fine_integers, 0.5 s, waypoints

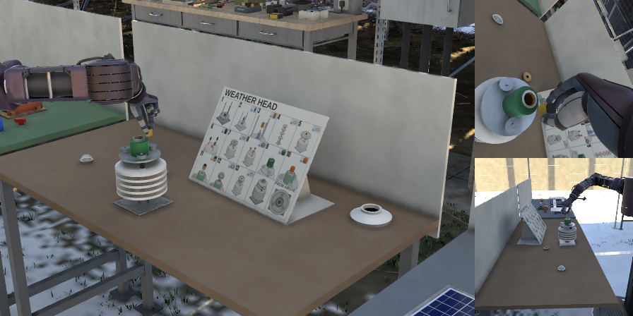R 469 -207 229, 18 -16 -97, 78 62 4, 17, tips 14 25 105, 20 54 105, 5 54 105, -9 36 47, -18 35 42. Base. Camera -552 -1551 791, 66 65 -36, 70 -71 -1
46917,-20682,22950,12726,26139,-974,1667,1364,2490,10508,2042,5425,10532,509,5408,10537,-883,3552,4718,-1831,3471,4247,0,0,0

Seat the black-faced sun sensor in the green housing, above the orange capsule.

45501,-18136,22691,11319,26906,-731,184,1363,3589,10208,1950,4937,10459,496,4952,10375,-854,3532,4704,-1801,3473,4241,-10,7,-2
